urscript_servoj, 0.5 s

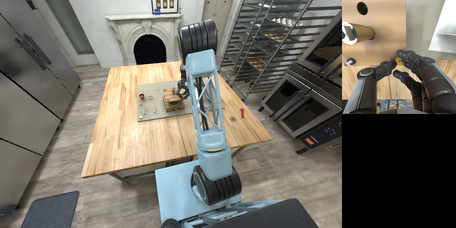R joints -4 39 -16 95 14 47 76, 763 -96 1086, 0 0 -100, -9 -100 0, 17, tips 0 -18 174, 30 2 175, 0 23 178, -30 -6 172. Torso joints 644. Base. Camera 15 187 1791, 62 -14 -77, -22 -98 0
servoj([-0.0653, 0.6884, -0.2858, 1.6590, 0.2513, 0.8265, 1.3348])
rq_move(226)
set_thumb([0.000, -0.018, 0.174])
set_index([0.030, 0.002, 0.175])
set_middle([0.000, 0.023, 0.178])
set_ring([-0.030, -0.006, 0.172])
set_torso([0.644])
set_base([0.000, 0.000, 0.0000])

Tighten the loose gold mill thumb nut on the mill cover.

servoj([-0.1091, 0.6936, -0.3430, 1.6624, 0.2959, 0.8350, 1.5252])
rq_move(251)
set_thumb([0.000, 0.006, 0.163])
set_index([0.030, 0.000, 0.175])
set_middle([0.000, -0.002, 0.168])
set_ring([-0.030, -0.008, 0.172])
set_base([0.000, 0.000, -0.0001])
